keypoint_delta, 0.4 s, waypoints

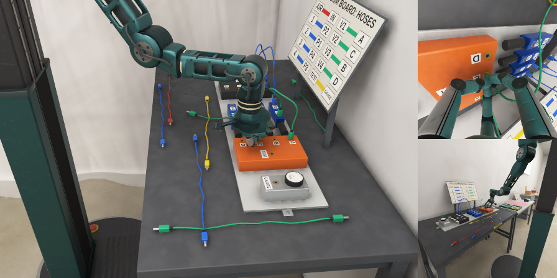R 139 579 917, 27 80 54, 34 -60 72, 2, tips 0 -1 146, 12 7 151, -11 6 151. Base. Camera 647, 0 54 84, 100 0 0

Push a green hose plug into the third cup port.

R501515503490515482507487517t500515489i467481472m533481471 B500500500
